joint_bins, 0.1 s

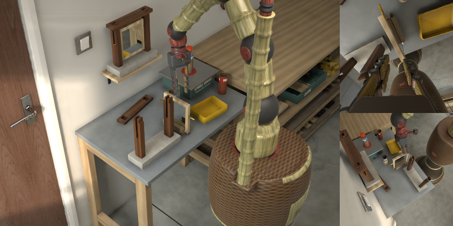R joints 17 14 21 106 4 51 8, 477 -117 245, -17 11 -98, -47 -88 -1, 34. Torso joints 262. Camera -521 1245 1485, 48 -61 -63, -79 -61 0

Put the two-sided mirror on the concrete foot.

127 124 131 133 124 115 111 66 128
